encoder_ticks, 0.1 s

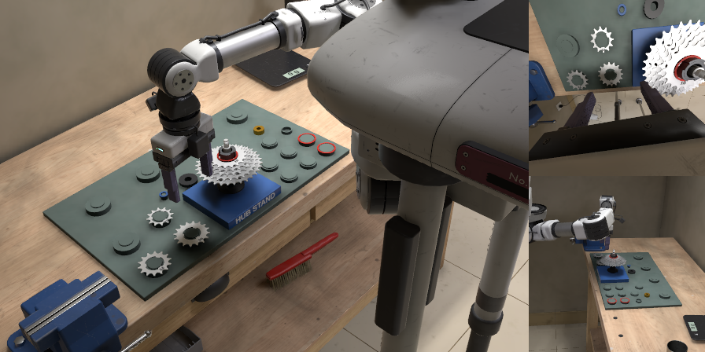R joints 48 104 -80 126 108 -89 72, 594 117 140, -1 1 -100, 14 -99 -1, 80. Torso joints 662. Base. Camera -149 628 840, 57 -54 -62, -71 -70 -6
2591,3236,1137,3487,3274,1036,2863,80,662,0,0,2048

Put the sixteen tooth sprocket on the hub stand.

2562,3208,1064,3507,3209,1084,2884,80,661,0,0,2048
